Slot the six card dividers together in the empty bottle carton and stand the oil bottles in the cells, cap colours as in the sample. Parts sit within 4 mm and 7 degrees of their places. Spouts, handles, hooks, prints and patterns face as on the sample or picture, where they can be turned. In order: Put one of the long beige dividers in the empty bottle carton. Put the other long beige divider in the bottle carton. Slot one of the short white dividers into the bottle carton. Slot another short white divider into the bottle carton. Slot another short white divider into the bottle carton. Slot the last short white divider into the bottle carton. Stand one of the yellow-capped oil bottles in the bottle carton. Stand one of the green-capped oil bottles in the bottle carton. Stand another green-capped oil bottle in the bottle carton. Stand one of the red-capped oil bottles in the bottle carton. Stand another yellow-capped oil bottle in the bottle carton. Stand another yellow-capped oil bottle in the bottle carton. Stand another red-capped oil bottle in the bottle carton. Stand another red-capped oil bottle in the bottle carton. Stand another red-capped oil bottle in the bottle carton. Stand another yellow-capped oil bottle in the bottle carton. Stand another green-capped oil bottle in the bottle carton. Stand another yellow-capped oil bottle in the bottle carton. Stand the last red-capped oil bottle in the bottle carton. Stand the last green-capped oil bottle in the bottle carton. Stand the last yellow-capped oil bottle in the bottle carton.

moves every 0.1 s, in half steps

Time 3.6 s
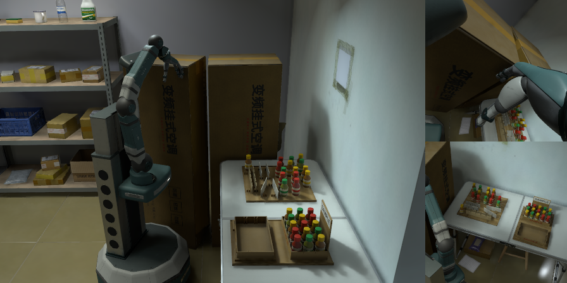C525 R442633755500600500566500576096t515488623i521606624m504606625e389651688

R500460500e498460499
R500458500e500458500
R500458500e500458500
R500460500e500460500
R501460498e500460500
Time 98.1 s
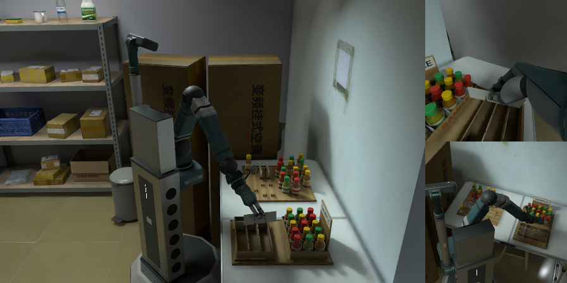C525 R543729568556583492500490400000t514539625i521550625m504554625e475630654

B505499487
R499500502
hold
hold
R496492494503504499500 B500500500
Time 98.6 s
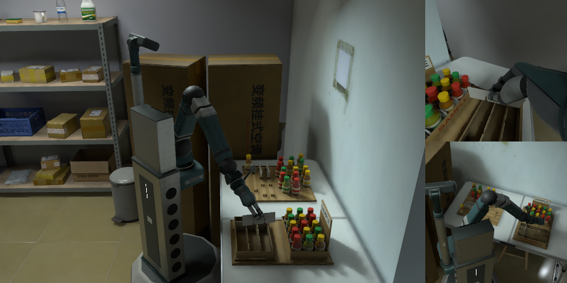C525 R542729567556583492499491400000t514539625i521550625m504554625e475630654

R491484485505506498500
R483488470509512495500
R479496460510516493500
R480508462511516494500t504518493i500495497
R481522469511514494500
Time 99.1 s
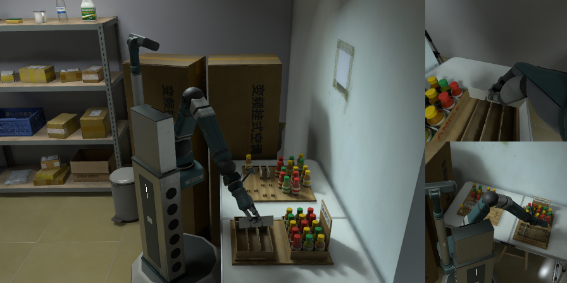C525 R538728559559581492486500401000t515539625i521550625m504554625e474631651

R486538478509512495500
R491552487506508496500
R494548493
R497538497
R498528499
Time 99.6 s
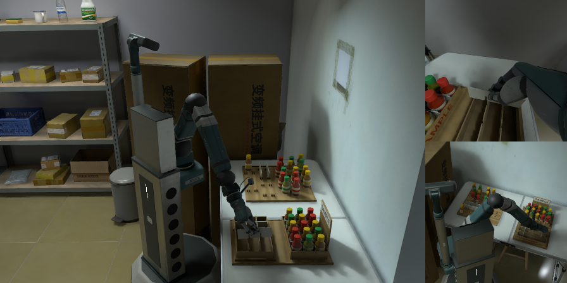C525 R537740556560580492481504402000t515539625i521550625m504554625e477636644

R498520499
R498510499
hold
hold
R498506499
R496510498501502498500
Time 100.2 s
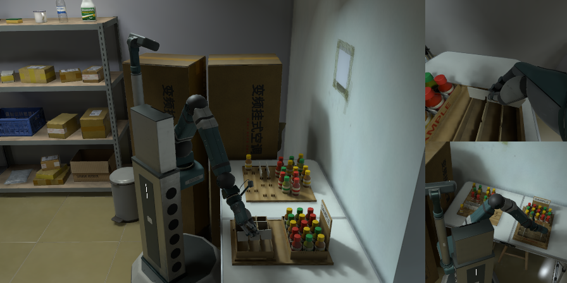C525 R537742556560580492481504402000t515539625i521550625m504554625e478637642

R498512499
R498510499500500500500
R500510500
R500508500
R500506500
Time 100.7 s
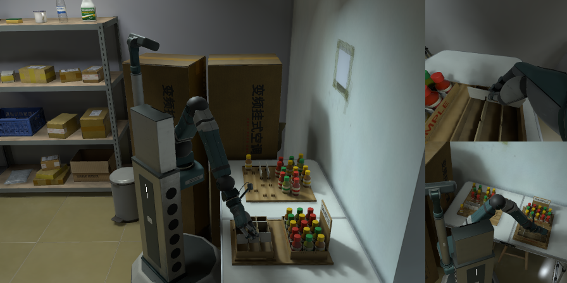C525 R536745556560579492481504402000t515539625i521550625m504554625e479639641

R500506500
R498506499
hold
R497502501
R497504501
